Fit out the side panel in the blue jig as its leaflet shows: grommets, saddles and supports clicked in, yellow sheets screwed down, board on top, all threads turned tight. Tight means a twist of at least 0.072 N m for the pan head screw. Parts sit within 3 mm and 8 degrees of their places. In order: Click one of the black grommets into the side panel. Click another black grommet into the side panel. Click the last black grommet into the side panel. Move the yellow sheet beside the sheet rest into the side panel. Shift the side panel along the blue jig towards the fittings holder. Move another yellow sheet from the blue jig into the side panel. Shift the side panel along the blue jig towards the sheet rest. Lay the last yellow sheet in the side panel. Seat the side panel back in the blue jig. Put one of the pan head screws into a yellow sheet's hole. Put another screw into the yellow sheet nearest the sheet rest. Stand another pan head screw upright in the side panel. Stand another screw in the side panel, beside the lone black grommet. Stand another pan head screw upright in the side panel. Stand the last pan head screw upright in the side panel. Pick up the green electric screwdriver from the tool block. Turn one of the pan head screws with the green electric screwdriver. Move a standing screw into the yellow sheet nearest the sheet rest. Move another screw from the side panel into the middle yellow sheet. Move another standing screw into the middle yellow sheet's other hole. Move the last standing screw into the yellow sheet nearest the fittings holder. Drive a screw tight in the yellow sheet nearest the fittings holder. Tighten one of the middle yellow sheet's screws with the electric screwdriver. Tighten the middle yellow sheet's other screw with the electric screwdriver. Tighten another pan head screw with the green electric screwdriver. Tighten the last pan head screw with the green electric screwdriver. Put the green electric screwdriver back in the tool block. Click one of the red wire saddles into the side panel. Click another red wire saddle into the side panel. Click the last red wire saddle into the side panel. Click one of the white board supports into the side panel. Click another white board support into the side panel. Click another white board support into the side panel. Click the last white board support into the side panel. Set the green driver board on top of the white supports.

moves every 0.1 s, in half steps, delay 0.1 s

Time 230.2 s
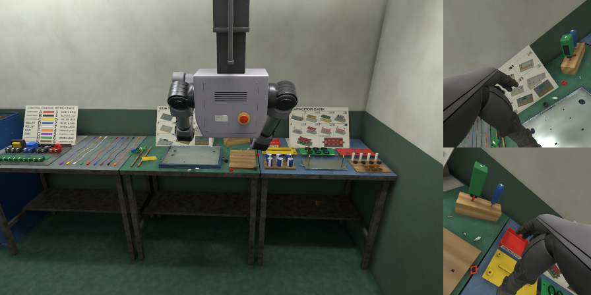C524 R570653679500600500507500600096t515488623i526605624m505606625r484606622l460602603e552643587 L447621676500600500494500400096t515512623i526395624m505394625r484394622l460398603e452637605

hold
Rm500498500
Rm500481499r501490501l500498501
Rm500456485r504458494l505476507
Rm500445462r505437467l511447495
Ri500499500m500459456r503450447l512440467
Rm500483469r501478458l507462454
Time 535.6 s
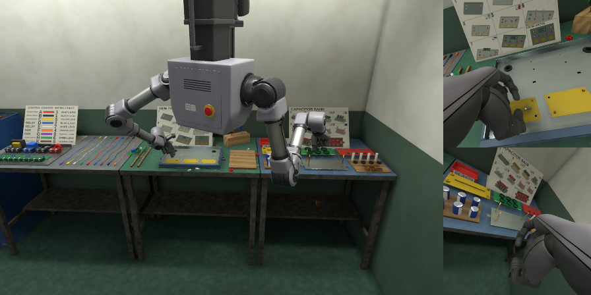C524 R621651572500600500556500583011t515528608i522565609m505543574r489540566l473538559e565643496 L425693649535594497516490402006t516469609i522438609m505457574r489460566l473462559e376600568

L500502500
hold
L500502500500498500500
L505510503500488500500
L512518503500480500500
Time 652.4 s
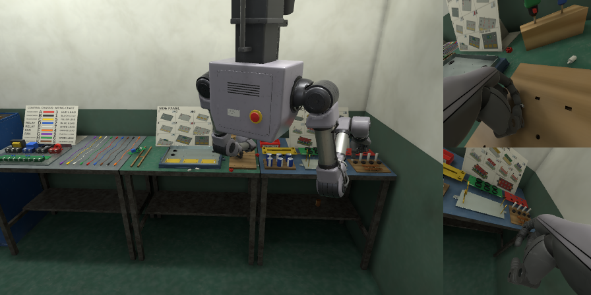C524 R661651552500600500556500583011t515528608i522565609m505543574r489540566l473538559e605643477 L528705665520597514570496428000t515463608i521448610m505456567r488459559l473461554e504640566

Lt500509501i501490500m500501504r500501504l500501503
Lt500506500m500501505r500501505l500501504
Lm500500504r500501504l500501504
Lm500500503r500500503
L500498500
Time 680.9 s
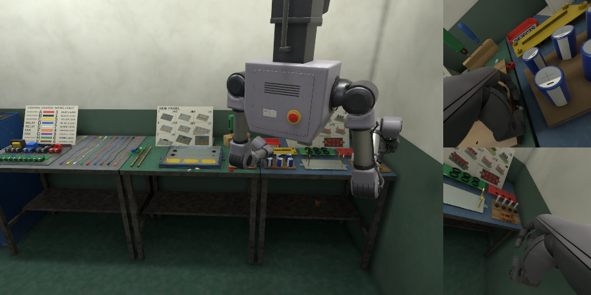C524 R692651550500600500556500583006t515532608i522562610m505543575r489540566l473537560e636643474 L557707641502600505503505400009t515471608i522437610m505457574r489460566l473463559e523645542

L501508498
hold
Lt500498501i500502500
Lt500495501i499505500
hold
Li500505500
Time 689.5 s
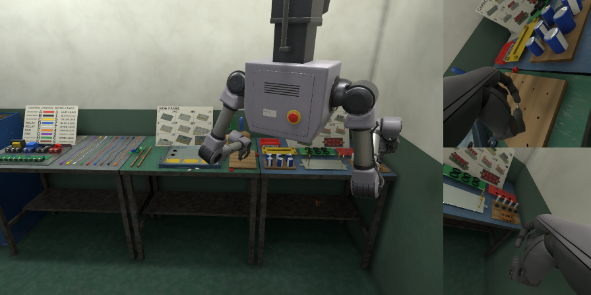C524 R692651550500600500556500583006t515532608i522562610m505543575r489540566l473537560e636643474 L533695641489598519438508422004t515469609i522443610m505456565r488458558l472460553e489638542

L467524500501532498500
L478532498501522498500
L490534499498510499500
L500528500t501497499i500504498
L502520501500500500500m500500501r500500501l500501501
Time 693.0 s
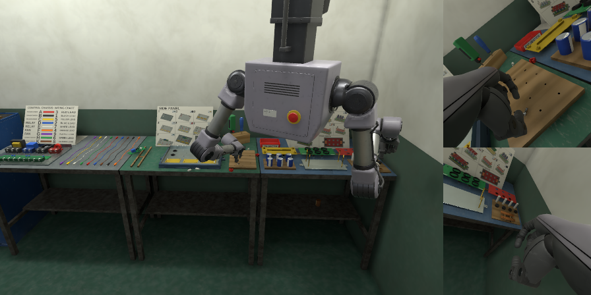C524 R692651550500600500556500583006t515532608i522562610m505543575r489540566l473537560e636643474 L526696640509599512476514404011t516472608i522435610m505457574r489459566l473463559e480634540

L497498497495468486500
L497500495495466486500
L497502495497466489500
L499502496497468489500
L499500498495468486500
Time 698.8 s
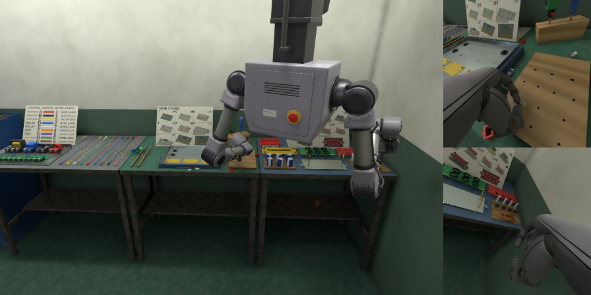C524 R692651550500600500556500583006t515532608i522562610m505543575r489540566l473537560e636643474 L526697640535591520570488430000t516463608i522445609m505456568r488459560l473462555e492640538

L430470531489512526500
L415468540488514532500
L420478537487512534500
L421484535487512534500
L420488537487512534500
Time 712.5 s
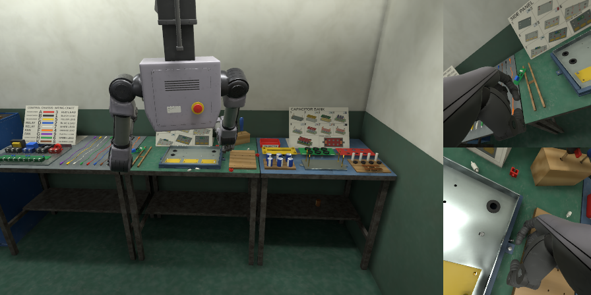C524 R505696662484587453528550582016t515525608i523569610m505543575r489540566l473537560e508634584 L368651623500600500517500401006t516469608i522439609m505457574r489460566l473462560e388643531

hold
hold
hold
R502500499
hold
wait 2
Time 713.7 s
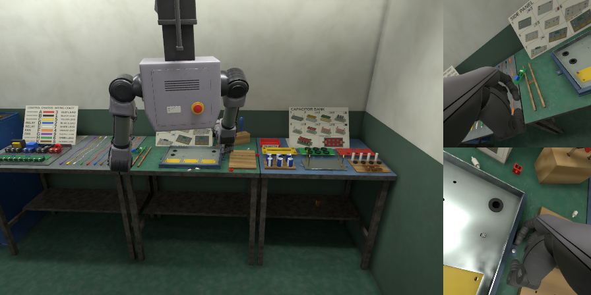C524 R504700663484586452528550582016t515525608i523569610m505543575r489540566l473537560e507633585 L367651623500600500517500401006t516469608i522439609m505457574r489460566l473462560e388643531

R500514500
R502510501
R506506502
R510506501
R513504497
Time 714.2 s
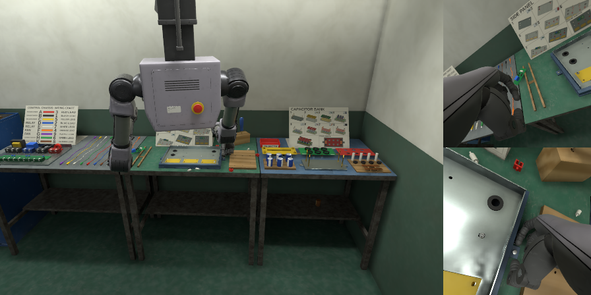C524 R505703663484587453528550582015t515525608i523567609m505543575r489540566l473537560e507633586 L368651623500600500517500401006t516469608i522439609m505457574r489460566l473462560e388643531

R513504497
R513504497i500502501
R513502499i500502501
R513500499
R510500501
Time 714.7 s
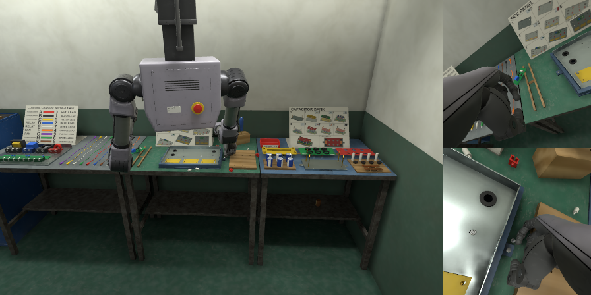C524 R508704663484587453528550582016t515525608i523569610m505543574r489540566l473537560e509633586 L368651623500600500517500401006t516469608i522439609m505457574r489460566l473462560e388643531

Ri500499500
hold
hold
R498484499
R498468499t500501500i500498500
R499466502504498499500t500504500i499495500
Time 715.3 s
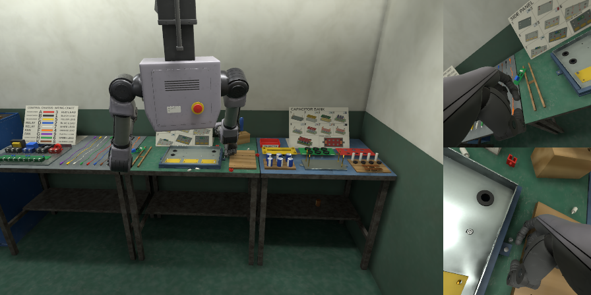C524 R509702663484587453528550582016t515525608i523568610m505543575r489540566l473537560e510633585 L368651623500600500517500401006t516469608i522439609m505457574r489460566l473462560e388643531

R501472502511494499500
R505484505519490497500t500504500
R506496510528486495500
R506502510535484495500t500498500i500499500
R506506510535484495500t501500499i500497498m500500498r500500498l500500498
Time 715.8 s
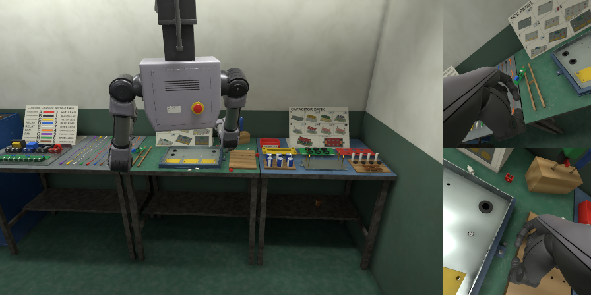C524 R510697665489593465523537590009t515529608i522563610m505543575r489540566l473537560e511637578 L368651623500600500517500401006t516469608i522439609m505457574r489460566l473462560e387643531

R506508510535486495500t500501500i500500499m500500499r500500501l500501500
R506506510535486495500t500501500i500499500r500500501l500501500
R506508508535484495500t499501500i500502501m500500501l500500501
R506508508532484496500t500501500i500501501
R505504505519492499500
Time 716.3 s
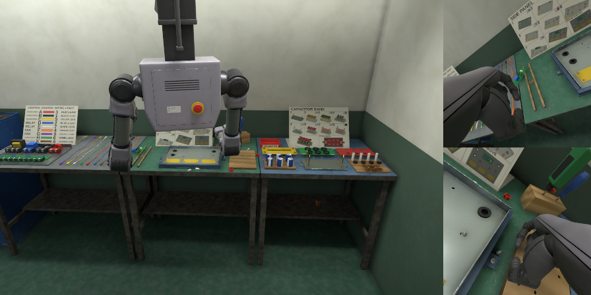C524 R512699669498600496509504599008t515529608i522562609m505543574r489540566l473538559e512642566 L368651623500600500517500401006t516469608i522439609m505457574r489460566l473462560e387643531

R501500502508498500500
hold
hold
hold
hold
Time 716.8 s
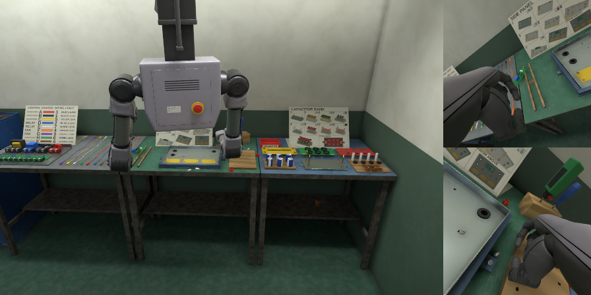C524 R513699670499600505505495600008t516530608i522563610m505543574r489540566l473538560e513643563 L368651623500600500517500401006t516469608i522439609m505457574r489460566l473462560e388643531

R487506501489502512500
R475512500478506521500t500502500i500497499m500500499r500500499l500500499
R475512502477506523500t500501500i500498500m500501500r500499500l500499500
R478516498480506520500i500499500m500501500r500500499l500499500
R486520496489504512500t500503499i500497499m500500499r500500498l500500499
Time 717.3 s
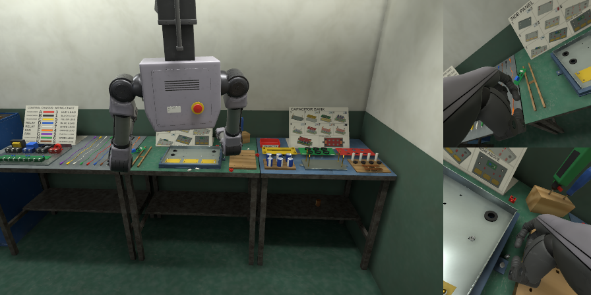C524 R507702669484598492509510599006t516531608i522561609m505544574r489540566l473537559e513641568 L368651623500600500517500401006t516469608i522439609m505457574r489460566l473462560e388643531

R496520499t500499500i500499500m500499500r500501500l500501500
R500518500t500501499i500498499m500499500l500501500
R500512500t500500501i500501501m500500501r500500501l500500501
R500508500
hold
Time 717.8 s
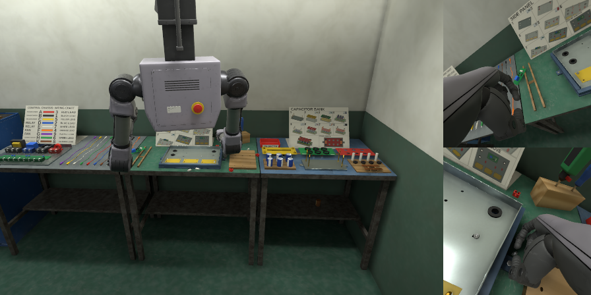C524 R506706669481598489509513599004t516532608i522560609m505543574r489540566l473538559e513641570 L368651623500600500517500401006t516469608i522439609m505457574r489460566l473462560e388643531

hold
Rt500502500i500498500
Rt500505500i500495500
hold
Rt500504500i500495500
Rt500503500i500495500
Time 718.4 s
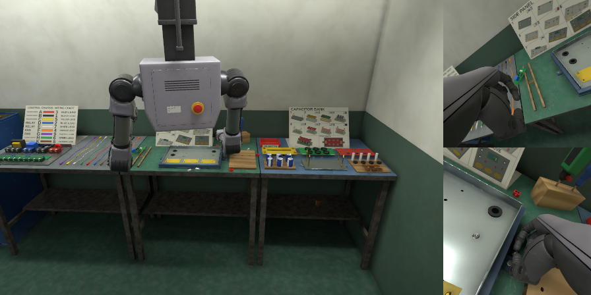C524 R506706669481598489509513599000t516537608i522556610m505544574r489540566l473537560e513640570 L368651623500600500517500401006t516469608i522439609m505457574r489460566l473462560e388643531

Rt500503500i500495500
Rt500499499i500499499
Rt501502498i500498498m500500499r500500499l500500499
Rt501503497i500497497m500500497r500500497l500500497
hold
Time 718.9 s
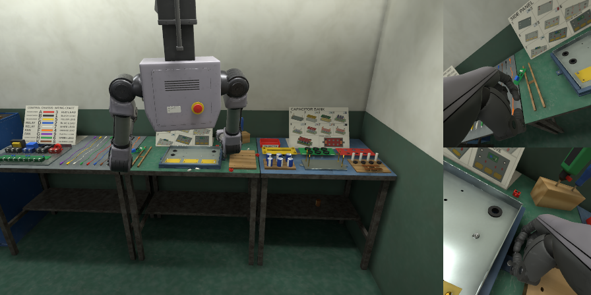C524 R506706669481598489509513599000t515537608i521553610m505544574r489540566l473537559e513640570 L368651623500600500517500401006t516469608i522439609m505457574r489460566l473462560e388643531

Rm500500497r500500497l500500497
Rt500503500i500497499m500500497r500500497l500500498
Rm500500497l500500498
R500498500m500500497r500500497l500500498
R500492500
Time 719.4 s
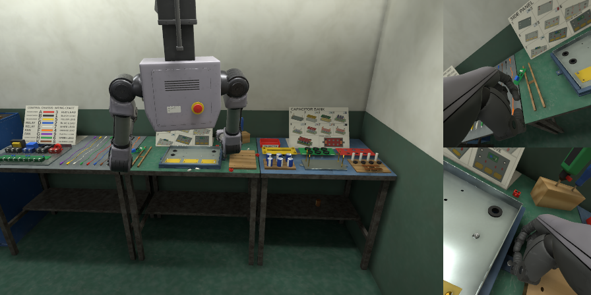C524 R506706669481598489509513599000t515538608i521552609m505544569r489540560l473538555e513640570 L368651623500600500517500401006t516469608i522439609m505457574r489460566l473462560e388643531

R500486500t501504498i500496498m500500497r500501498l500501498
R500478500
R500472500
R500480500m500501499r500501499l500501499
hold
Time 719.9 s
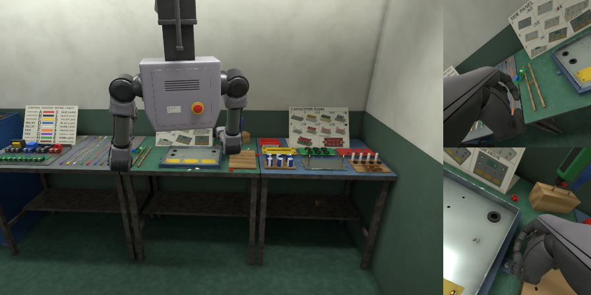C524 R506701669481598489510513599000t515539608i521552609m505544565r488541558l473538553e513641569 L368651623500600500517500401006t516469608i522439609m505457574r489460566l473462560e388643531

hold
R515492500501500498500
R529484499502500494500
R532488496504502485500
R529494493506506470500
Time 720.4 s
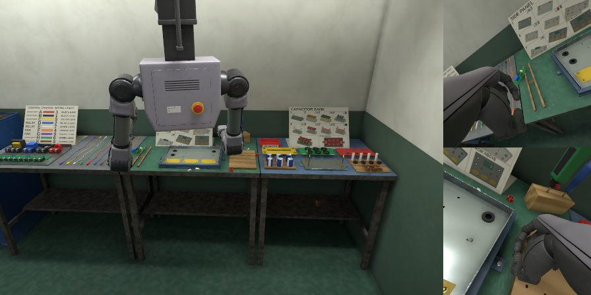C524 R511699669485598490510511599000t515539608i521552609m505545565r488542557l472539552e515641569 L368651623500600500517500401006t516469608i522439609m505457574r489460566l473462560e387643531

R522500493505506464500
R522500495507506465500
R526500496508508463500
R527504493508508463500
R524504494508508463500
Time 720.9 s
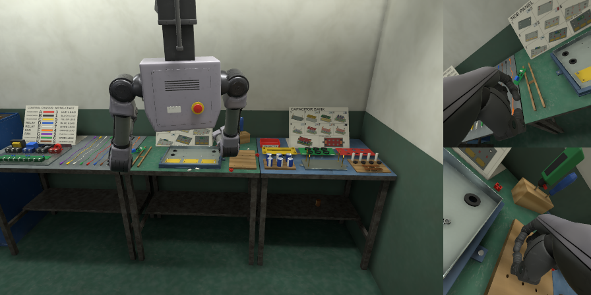C524 R519698667517598496519500598000t515539608i521552609m505545565r488542557l472539552e510642565 L368651623500600500517500401006t516469608i522439609m505457574r489460566l473462560e388643531

R524502494507506465500
R526502496508506463500
R524504494506508462500
R522504495507508465500
R519504497507506467500
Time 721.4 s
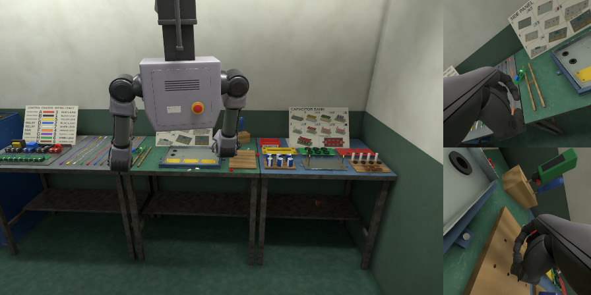C524 R526699666547588499523488597000t515539608i521552609m505545565r488542557l472539552e507642564 L368651623500600500517500401006t516469608i522439609m505457574r489460566l473462560e388643531

R515508498504502476500
R511512499503500490500
R506514500
R502514499
R500508500500500500500
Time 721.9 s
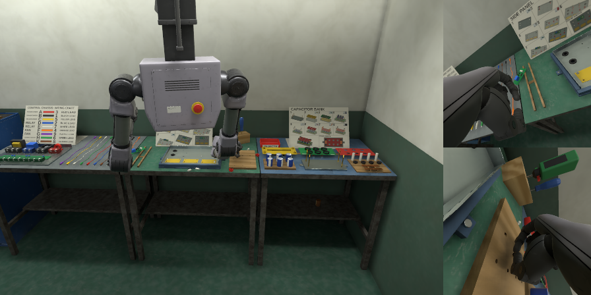C524 R531701665561579501523481595000t515539608i521552609m505545565r488542557l472539552e507642565 L368651623500600500517500401006t516469608i522439609m505457574r489460566l473462560e388643531

hold
hold
Rt501502499i500497498
Rt500501500i500499500
Rt500499500i500501500
hold
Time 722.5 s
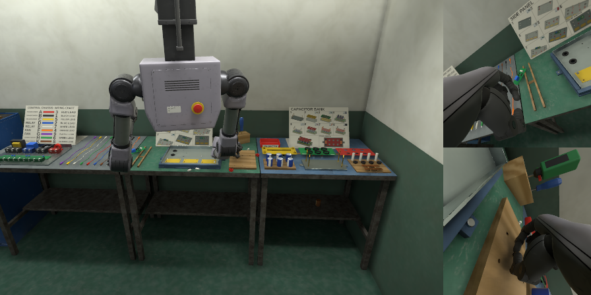C524 R531702665561579501523481595000t515538608i521552609m505545565r488542557l472539552e507642566 L368651623500600500517500401006t516469608i522439609m505457574r489460566l473462560e388643531

Rt500499500i500501500
Rt500499500i500501500
Rt500497500i500503500
Rt501493500i501508500m500499503r500499503l500499502
Ri501508500m500499505r500499505l500499504
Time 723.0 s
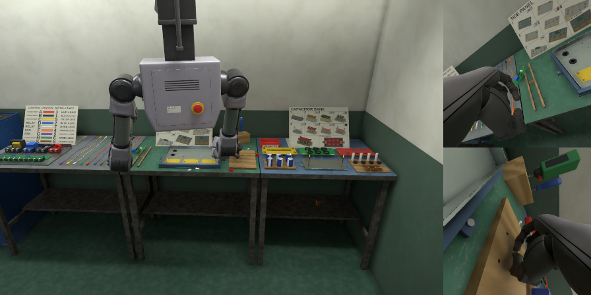C524 R531702665561579501523481595000t515536608i522555610m505545565r488542557l472539552e507642566 L368651623500600500517500401006t516469608i522439609m505457574r489460566l473462560e388643531

Rm500499507r500499506l500499505
Rm500500506r500499505l500499505
hold
R500498500m500500502r500499502l500500502
R500486500501502498500
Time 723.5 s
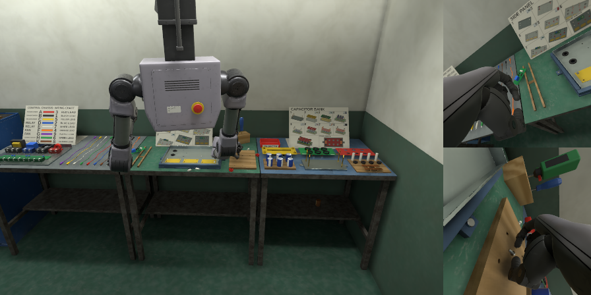C524 R531702665561579501523481595008t516530608i522563610m505544573r489540565l473537558e507642566 L368651623500600500517500401006t516469608i522439609m505457574r489460566l473462560e388643531

R500474500r500500501
R498470499
R501474498499500502500
R502482499498498514500
R504488499497496526500
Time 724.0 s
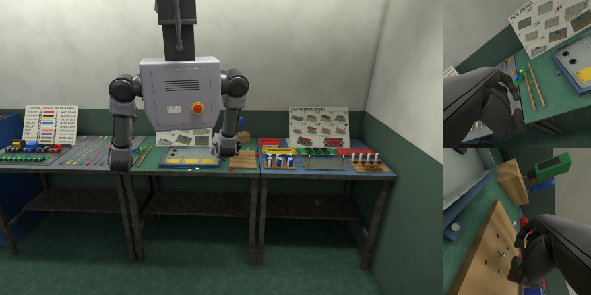C524 R531696665561579501524481595008t516530608i522563610m505543574r489540566l473538559e507642564 L368651623500600500517500401006t516469608i522439609m505457574r489460566l473462560e388643531

R507490498498496532500
R507494498497496536500
R507496498497496536500
R505496497497496534500
R505500495497496534500
